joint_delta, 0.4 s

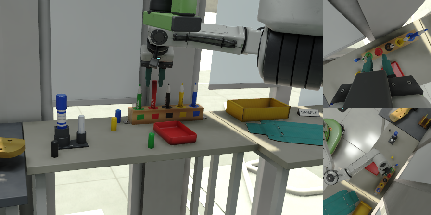R joints 51 85 -89 112 61 -90 83, 922 -60 142, 38 -17 -91, -39 -92 0, 30. Torso joints 317. Camera -99 500 420, 83 -48 -30, -48 -87 7

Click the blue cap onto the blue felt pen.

R417481471500470484585500 T499
